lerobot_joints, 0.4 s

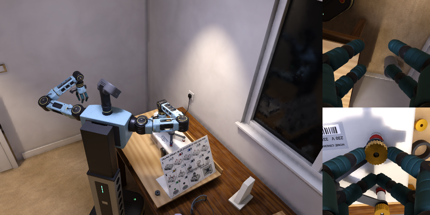R joints 94 74 -101 122 87 -83 7, 397 -287 232, 0 0 -100, 75 66 0, 21, tips 18 -18 130, 19 19 131, -19 6 126, -19 -5 126. L joints 116 92 -89 125 -75 112 96, 331 372 399, 0 0 -100, 49 87 0, 28, tips 19 22 131, 19 -22 131, -19 -21 131, -19 21 131. Torso joints 761. Base. Camera -1129 -682 1607, 77 20 -60, 27 -96 3
{"right_j1.pos": 94.2, "right_j2.pos": 74.3, "right_j3.pos": -101.3, "right_j4.pos": 122.1, "right_j5.pos": 87.2, "right_j6.pos": -83.1, "right_j7.pos": 6.7, "right_grip.pos": 19, "right_thumb_x.pos": 18.1, "right_thumb_y.pos": -18.3, "right_thumb_z.pos": 130.2, "right_index_x.pos": 18.6, "right_index_y.pos": 18.7, "right_index_z.pos": 130.9, "right_middle_x.pos": -18.6, "right_middle_y.pos": 5.6, "right_middle_z.pos": 126.4, "right_ring_x.pos": -18.6, "right_ring_y.pos": -5.4, "right_ring_z.pos": 126.4, "left_j1.pos": 116.1, "left_j2.pos": 92.2, "left_j3.pos": -89.1, "left_j4.pos": 124.8, "left_j5.pos": -74.8, "left_j6.pos": 112.4, "left_j7.pos": 96.0, "left_grip.pos": 25, "left_thumb_x.pos": 18.6, "left_thumb_y.pos": 22.1, "left_thumb_z.pos": 130.7, "left_index_x.pos": 18.6, "left_index_y.pos": -21.9, "left_index_z.pos": 130.7, "left_middle_x.pos": -18.6, "left_middle_y.pos": -21.3, "left_middle_z.pos": 130.6, "left_ring_x.pos": -18.6, "left_ring_y.pos": 21.5, "left_ring_z.pos": 130.8, "t1.pos": 760.7, "forward.pos": 0.0, "left.pos": 0.0, "turn_left.pos": 0.0}

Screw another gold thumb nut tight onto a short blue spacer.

{"right_j1.pos": 95.3, "right_j2.pos": 77.8, "right_j3.pos": -102.7, "right_j4.pos": 126.3, "right_j5.pos": 86.4, "right_j6.pos": -83.1, "right_j7.pos": 67.4, "right_grip.pos": 6, "right_thumb_x.pos": 18.3, "right_thumb_y.pos": -0.5, "right_thumb_z.pos": 123.3, "right_index_x.pos": 18.6, "right_index_y.pos": -8.8, "right_index_z.pos": 117.8, "right_middle_x.pos": -18.6, "right_middle_y.pos": -6.7, "right_middle_z.pos": 119.3, "right_ring_x.pos": -18.6, "right_ring_y.pos": 6.8, "right_ring_z.pos": 119.2, "left_j1.pos": 115.7, "left_j2.pos": 92.1, "left_j3.pos": -88.6, "left_j4.pos": 124.7, "left_j5.pos": -74.8, "left_j6.pos": 112.4, "left_j7.pos": 96.0, "left_grip.pos": 25, "left_thumb_x.pos": 18.6, "left_thumb_y.pos": 22.4, "left_thumb_z.pos": 130.7, "left_index_x.pos": 18.6, "left_index_y.pos": -22.5, "left_index_z.pos": 130.8, "left_middle_x.pos": -18.6, "left_middle_y.pos": -21.7, "left_middle_z.pos": 130.7, "left_ring_x.pos": -18.6, "left_ring_y.pos": 21.3, "left_ring_z.pos": 130.5, "t1.pos": 760.4, "forward.pos": -0.1, "left.pos": 0.0, "turn_left.pos": 0.0}
